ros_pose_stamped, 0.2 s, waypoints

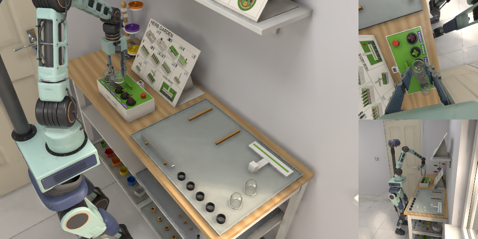R 390 268 183, -1 -1 -100, -100 1 1, 43. Base. Camera -151 -935 1058, 44 60 -67, 80 -60 0
pose: {position: {x: 0.3904, y: 0.2678, z: 0.1828}, orientation: {x: 0.705, y: -0.710, z: -0.001, w: 0.006}}
gripper: {position: 0.0427}
base: {forward: 0.0000, left: 0.0000, turn_left: 0.000}

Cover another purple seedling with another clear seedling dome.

pose: {position: {x: 0.3894, y: 0.2798, z: 0.1808}, orientation: {x: 0.705, y: -0.710, z: -0.004, w: 0.002}}
gripper: {position: 0.0410}
base: {forward: -0.0002, left: 0.0000, turn_left: 0.000}
